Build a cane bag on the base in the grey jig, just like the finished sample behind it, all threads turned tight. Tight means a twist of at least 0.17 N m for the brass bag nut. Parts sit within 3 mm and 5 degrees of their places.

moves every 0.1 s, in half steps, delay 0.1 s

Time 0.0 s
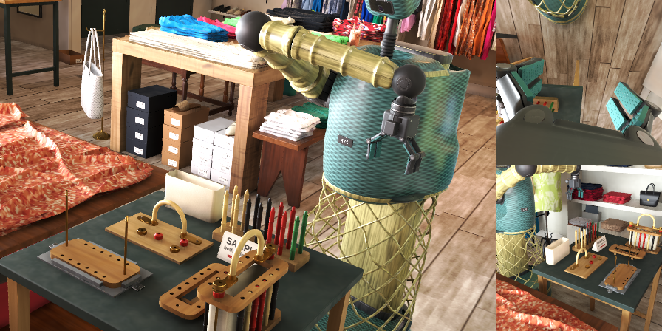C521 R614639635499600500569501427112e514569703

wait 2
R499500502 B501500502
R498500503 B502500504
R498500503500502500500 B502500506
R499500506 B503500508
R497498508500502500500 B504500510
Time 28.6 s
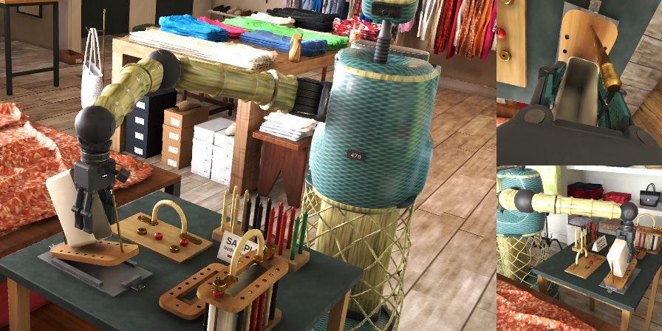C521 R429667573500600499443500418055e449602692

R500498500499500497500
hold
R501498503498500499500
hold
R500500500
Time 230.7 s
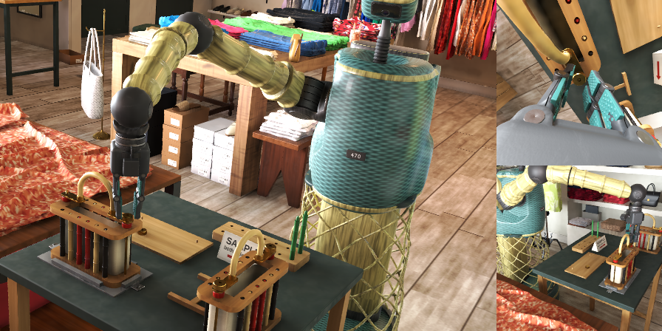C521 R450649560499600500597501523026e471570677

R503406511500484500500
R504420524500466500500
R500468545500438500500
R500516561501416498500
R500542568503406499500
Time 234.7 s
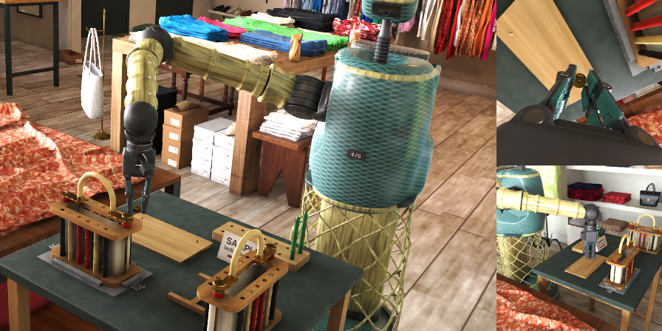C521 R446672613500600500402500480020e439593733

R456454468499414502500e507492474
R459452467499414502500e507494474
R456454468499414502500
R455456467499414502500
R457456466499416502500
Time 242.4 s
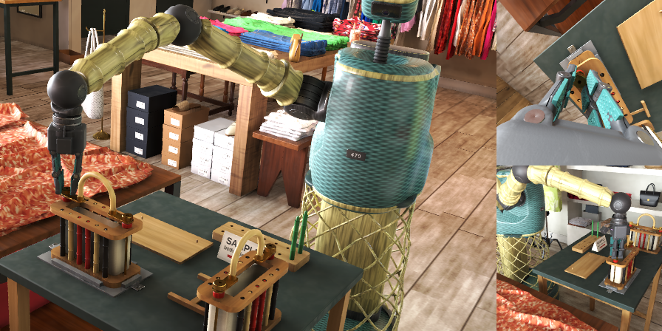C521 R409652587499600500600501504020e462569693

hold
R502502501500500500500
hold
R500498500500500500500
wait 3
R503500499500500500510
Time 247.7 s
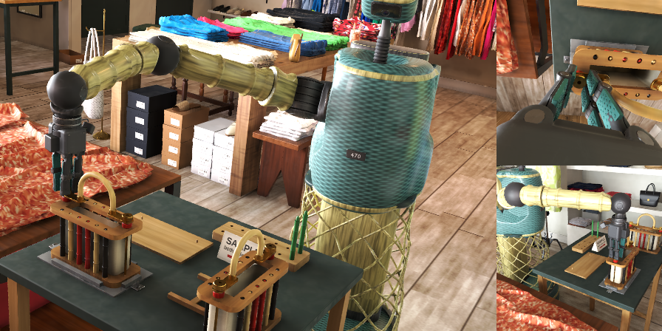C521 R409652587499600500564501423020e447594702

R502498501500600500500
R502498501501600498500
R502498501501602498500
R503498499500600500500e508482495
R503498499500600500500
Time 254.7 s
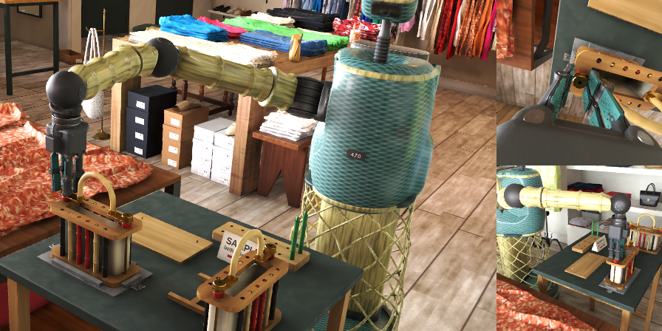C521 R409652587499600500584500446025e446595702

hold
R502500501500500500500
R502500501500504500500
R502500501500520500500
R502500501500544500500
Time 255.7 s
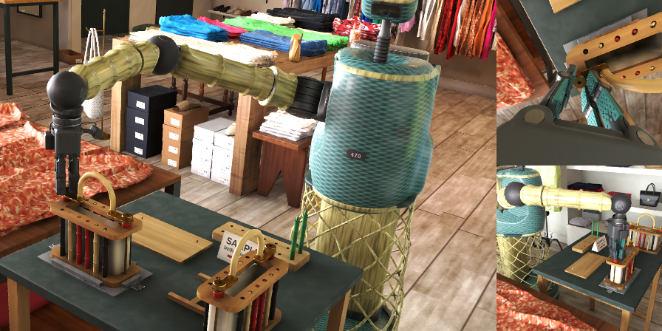C521 R409652587499600500523500403020e447593702

R502500501500600500500
R502500501500600500500
R503500499500600500500
R503500499500600500500
R503500499498600499500e506484499
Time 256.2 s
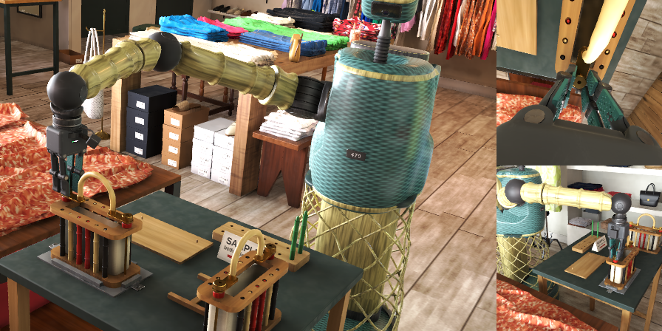C521 R409652587499600500433499426020e448590701

R502500501498600499500
R502500501500600500500
R502500501500600500500
R503500499500600500500
R503500499500600500500
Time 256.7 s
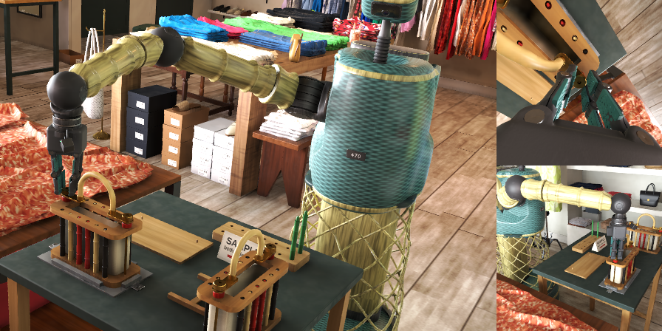C521 R409652587499600500401499512020e450587701

R503500499500600500500
R502500501501600498500
R502500501501600498500
R502500501500600500500
R502500501500600500500
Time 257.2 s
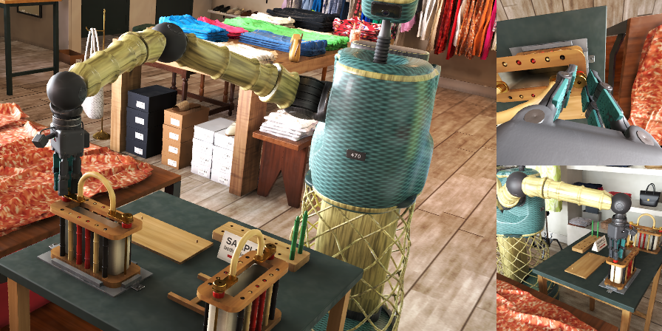C521 R409652587499600500453499588020e452583699

R503500499500600500500
R503500499500602500500
R503500499500606500500
R502500501500606500500e514478492
R502500501500604500500
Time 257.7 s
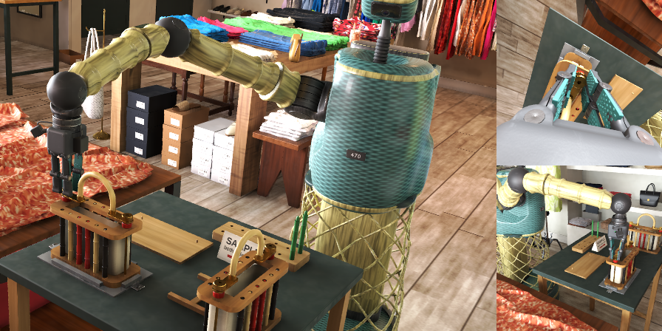C521 R409652587499600500548500588020e454579698

R503500499500604500500
R503500499500604500500
R503500499500598500500
R502500501500584500500
R502500501500560500500
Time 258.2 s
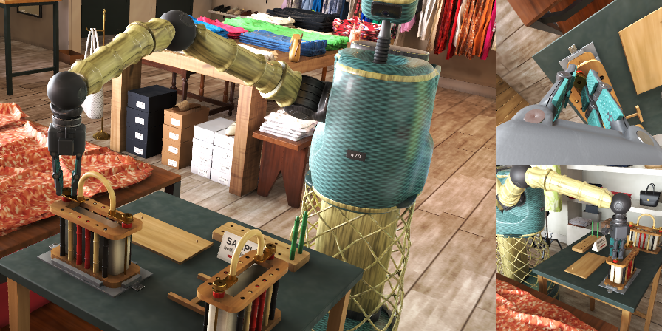C521 R409652587499600500599501511020e458573695

R502500501500534500500
R503500499500514500500
hold
hold
R503500499500500500510
R502500501500500500505
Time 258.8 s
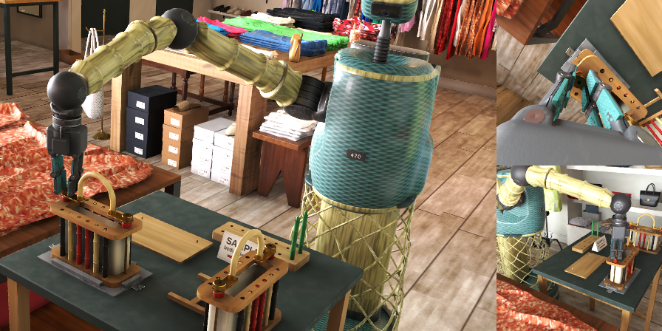C521 R409652587499600500599501488020e459572695

hold
hold
R501496498500494500500
R501498498499478497500
R502498501498454496500
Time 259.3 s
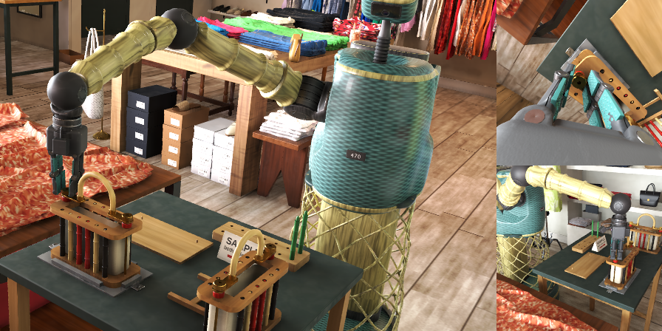C521 R409652587499600500599501489025e459572695

R499498502495426497500
R499498502493406496500
R502500501494398499500
R500500500494396501500
R501498498495396504500
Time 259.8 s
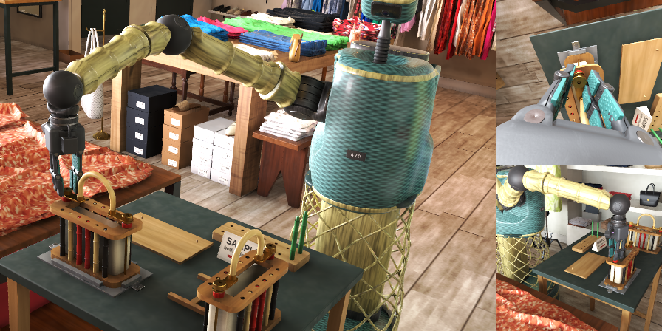C521 R409652587503600498581499558025e455577698

R503498499495396504500
R502500501496394502500
R502498501496396502500
R502498501495398504500
R502500501493400503500
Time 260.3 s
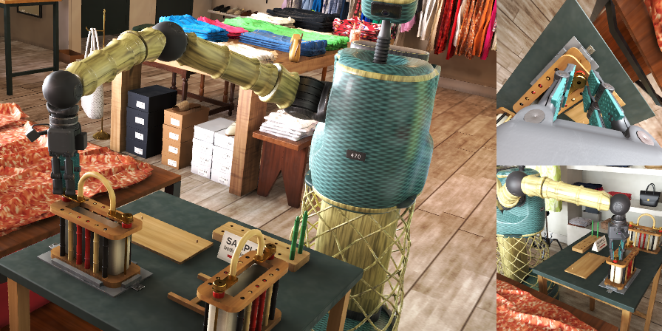C521 R409652587503600498495502600025e452583700

R502498501496400502500
R501498498496400502500
R501500498495400504500
R503500499495400504500
R502498501496400502500
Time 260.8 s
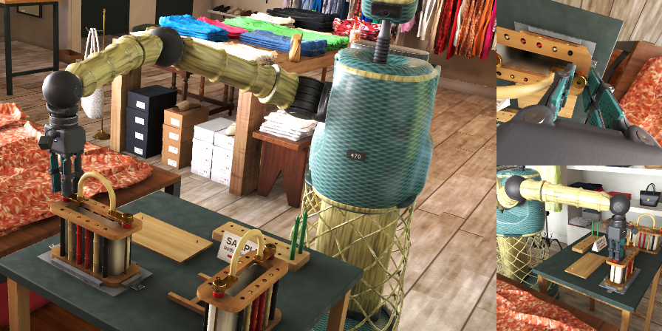C521 R409653587503600497415504552025e449587701

R502498501496400502500
R502500501495400504500
R503498499495400504500
R501498498496400502500
R503498499496400502500
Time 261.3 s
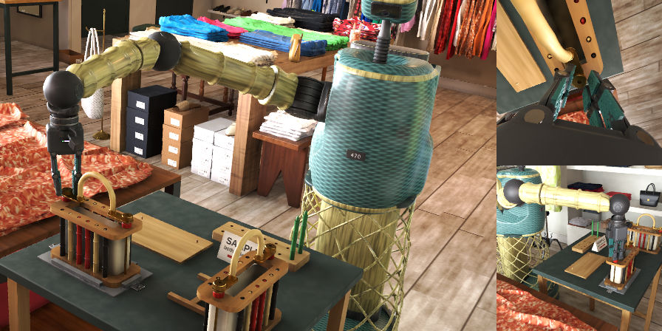C521 R409653587503600497409502459025e448591702

R502500501496400502500
R502498501495400504500
R501498498495400504500
R502500501496400502500
R502500501496400502500
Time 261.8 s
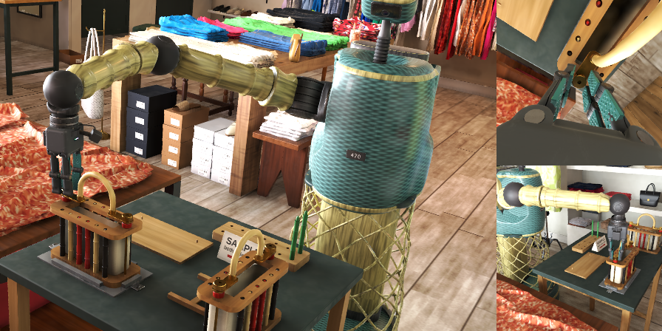C521 R409652587503600497481498402025e447594703

R502498501497400505500
R503496499499402506500
R504498498500406507500
R504500498503418507500
R503500499501444506500
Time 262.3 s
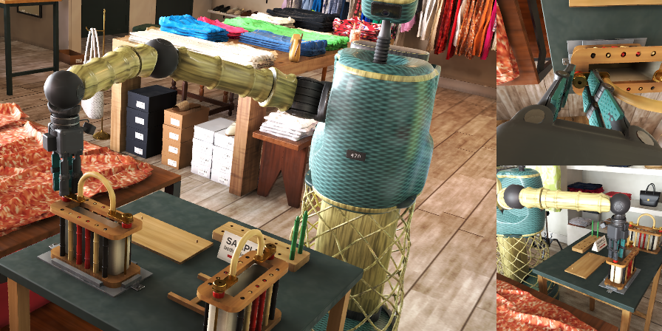C521 R409652587501600499569498427025e446596702

R503498499501468503474
hold
hold
R502500501500500500500
R502500501500508500500
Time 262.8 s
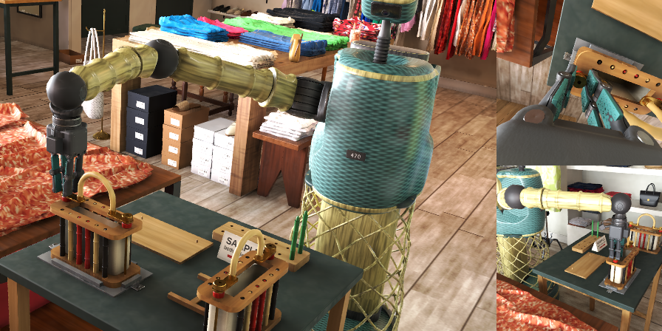C521 R409652587499600500586501450020e446596702

R502500501500524500500
R503500499500548500500
R503500499500576500500
R503500499500594500500
R502500501500600500500
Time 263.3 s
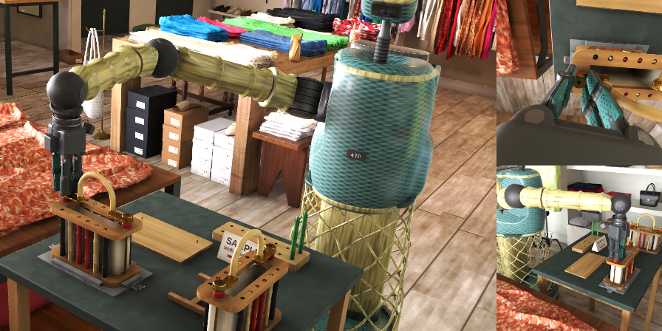C521 R409652587499600500563501422020e447595702

R502500501500600500500
R502500501500600500500
R502500501500600500500
R503500499500600500500
R503500499500600500500
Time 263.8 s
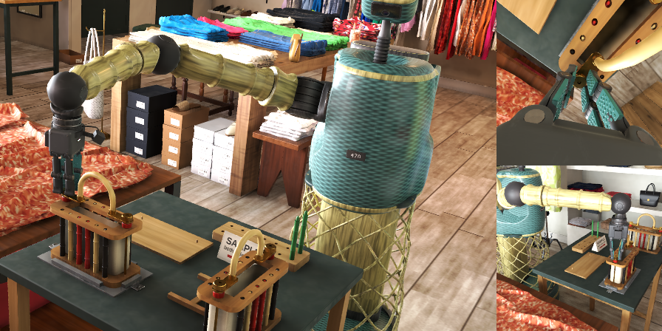C521 R409652587499600500472500404020e447593702

R503500499500600500500
R502500501500600500500
R502500501498600499500e504484498
R502500501498600499500
R502500501500600500500
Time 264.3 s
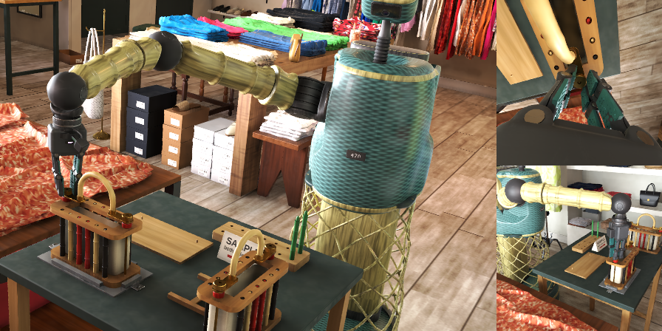C521 R409652587499600500405499468020e449589701

R503500499501600498500
R503500499500600500500
R503500499500598500500
R502500501500600500500
R502500501500600500500
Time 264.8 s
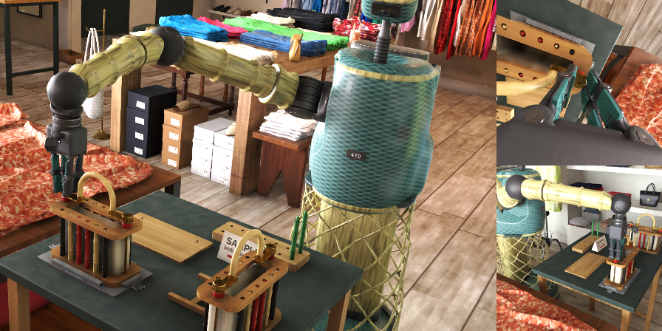C521 R409652587499600500419499559020e450586700

R502500501500600500500
R503500499500600500500
R503500499500600500500
R503500499500602500500
R502500501500604500500
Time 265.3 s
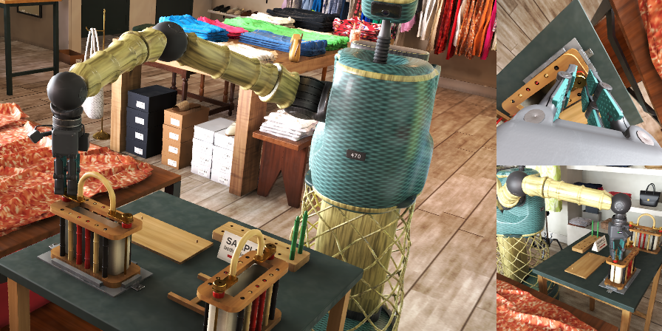C521 R409652587499600500502500600020e452582699

R502500501500606500500
R502500501500606500500
R503500499500604500500
R503500499500602500500
R503500499500598500500
